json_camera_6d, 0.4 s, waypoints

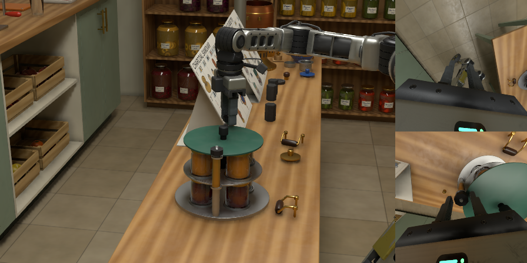R 82 -37 1737, 0 93 36, 32 34 -88, 41. L 399 106 1127, 0 93 36, -70 -26 67, 30. Base. Camera 774, 1 -93 -36
{"right": {"position": [0.082, -0.037, 1.737], "rotation": [0.947, -0.113, 0.300, 0.321, 0.341, -0.884], "gripper": 0.041}, "left": {"position": [0.399, 0.106, 1.127], "rotation": [-0.718, 0.249, -0.651, -0.696, -0.261, 0.668], "gripper": 0.030}, "base": [0.000, 0.000, 0.000]}

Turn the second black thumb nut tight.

{"right": {"position": [0.082, -0.037, 1.737], "rotation": [0.948, -0.109, 0.299, 0.319, 0.340, -0.885], "gripper": 0.001}, "left": {"position": [0.399, 0.106, 1.127], "rotation": [-0.718, 0.248, -0.651, -0.696, -0.262, 0.668], "gripper": 0.030}, "base": [0.000, 0.000, 0.000]}
